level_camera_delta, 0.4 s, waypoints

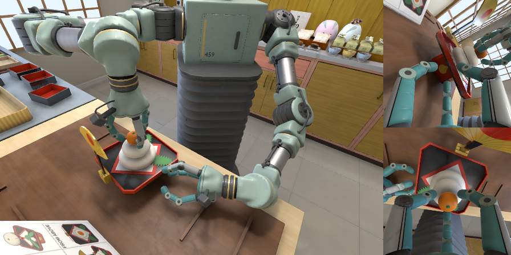R -137 348 379, 0 100 0, -58 0 81, 48, tips 0 -32 146, 28 16 146, -28 16 146. L -42 441 318, -97 13 23, -12 -99 4, 45, tips 0 31 146, 26 -15 147, -26 -15 147. Base. Camera 515, 3 63 78, 100 -5 0

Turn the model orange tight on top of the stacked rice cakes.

R500500500500500500501t500500500i501500501m500500500 L462501509500500500501t500500501i500500500m500500500
